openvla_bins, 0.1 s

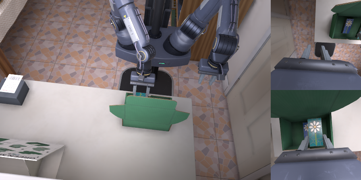R 25 30 1072, -9 85 52, -99 -12 2, 49. L 313 -38 983, -5 56 83, -99 -14 3, 36. Base. Camera 1790, 5 -57 -82

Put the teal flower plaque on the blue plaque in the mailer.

135 137 136 128 128 128 92 128 128 128 128 128 128 83 128 128 128
